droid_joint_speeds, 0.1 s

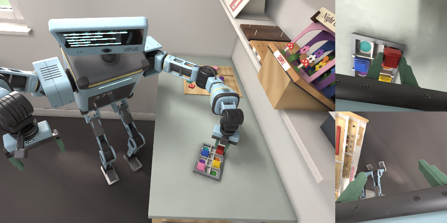R joints 12 130 34 98 128 -90 28, 466 -372 270, 0 0 -100, 0 -100 0, 110. L joints 120 34 -82 62 -95 94 -27, 657 299 54, 1 0 -100, 82 58 1, 33. Torso joints 321. Base. Camera 982 -276 856, -57 43 -70, 56 83 5

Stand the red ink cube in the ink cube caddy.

[-0.01, 0.01, 0.00, -0.01, 0.00, 0.00, 0.00, 0.00, -0.10, -0.03, -0.02, -0.06, -0.03, -0.09, -0.05, 1.00, 0.000, 0.000, 0.000, 0.00]
